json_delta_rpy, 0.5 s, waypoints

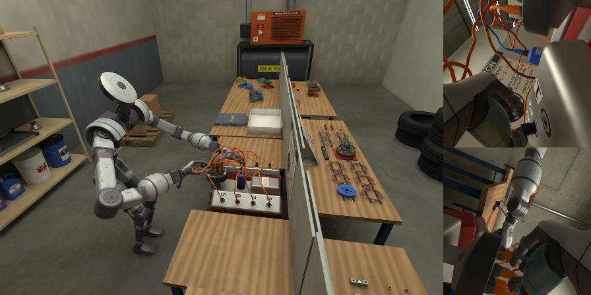R 672 -66 174, 96 21 -17, -18 97 14, 18, tips 21 39 153, 33 77 154, 9 78 154. L 883 177 82, 85 0 -53, -37 72 -58, 28, tips 21 -34 153, 33 -83 154, 9 -83 154. Base. Camera 1005 -1361 1148, -15 84 -52, 99 15 -4

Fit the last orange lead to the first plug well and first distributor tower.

{"right": {"position": {"x": -63.7, "y": -13.3, "z": 25.7}, "rotation": {"roll": 0.0, "pitch": -0.1, "yaw": 0.0}, "grip": 0.19, "thumb": {"thumb_x": 0.4, "thumb_y": -2.3, "thumb_z": 0.2}, "index": {"index_x": 0.0, "index_y": 2.0, "index_z": 0.0}, "middle": {"middle_x": 0.0, "middle_y": 1.8, "middle_z": -0.1}}, "left": {"position": {"x": -38.1, "y": 74.9, "z": 43.8}, "rotation": {"roll": 0.4, "pitch": -1.5, "yaw": -5.5}, "grip": 0.29, "thumb": {"thumb_x": 0.1, "thumb_y": 4.9, "thumb_z": -0.2}, "index": {"index_x": -0.2, "index_y": -3.5, "index_z": 0.8}, "middle": {"middle_x": 0.0, "middle_y": -2.0, "middle_z": 0.0}}, "base": {"forward": -0.3, "left": -0.1, "turn_left": 0.0}}
